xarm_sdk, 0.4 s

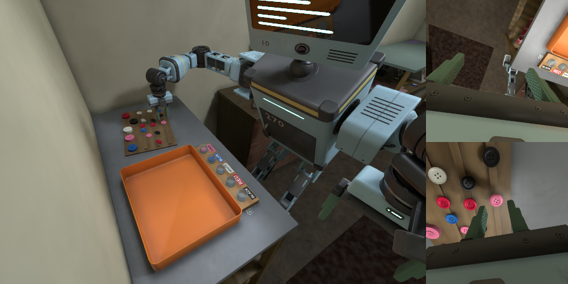R 403 -516 58, 0 0 -100, -99 16 0, 37. L 460 362 299, 0 1 -100, 0 -100 -1, 110. Base. Camera 748 319 628, -48 -59 -65, -78 62 3
right.set_servo_cartesian([403.4, -515.9, 58.3, -179.9, -0.2, -99.1])
right.set_gripper_position(283)
left.set_servo_cartesian([460.5, 362.5, 299.4, -179.7, -0.1, 0.0])
left.set_gripper_position(850)
base.move(0.0, 0.0, 0.0)

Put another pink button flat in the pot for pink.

right.set_servo_cartesian([403.7, -516.8, 49.9, -179.7, -0.3, -99.1])
left.set_servo_cartesian([460.5, 362.6, 299.3, -179.7, -0.1, 0.0])
base.move(-0.2, 0.1, 0.0)
